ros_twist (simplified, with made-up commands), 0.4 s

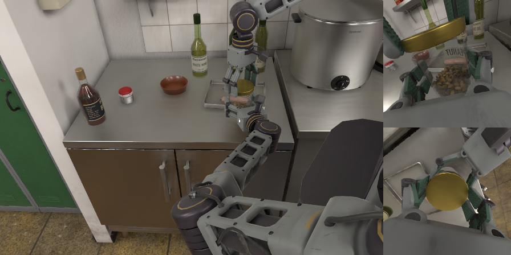R 547 -315 154, -1 0 -100, 23 97 0, 84. L 551 -318 82, 74 -65 -14, -66 -75 -2, 83. Camera 135 457 703, 49 -59 -64, -80 -60 -7

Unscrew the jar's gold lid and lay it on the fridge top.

right_twist: {linear: {x: -0.002, y: -0.003, z: 0.005}, angular: {x: 0.00, y: 0.00, z: 0.00}}
right_gripper: {position: 0.058}
left_twist: {linear: {x: 0.000, y: 0.000, z: 0.000}, angular: {x: 0.00, y: 0.00, z: 0.00}}
left_gripper: {position: 0.060}
